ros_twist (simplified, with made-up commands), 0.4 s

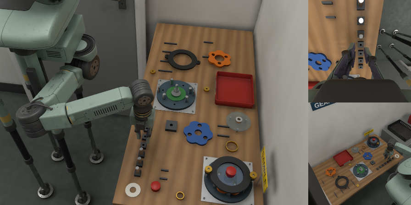R 518 -236 95, 0 1 -100, -100 2 0, 24. Base. Camera 666 -957 1140, -10 65 -76, 99 15 0

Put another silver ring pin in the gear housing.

twist: {linear: {x: -0.012, y: -0.069, z: -0.034}, angular: {x: 0.00, y: 0.00, z: 0.00}}
gripper: {position: 0.024}
cmd_vel: {linear: {x: 0.000, y: 0.000}, angular: {z: 0.000}}
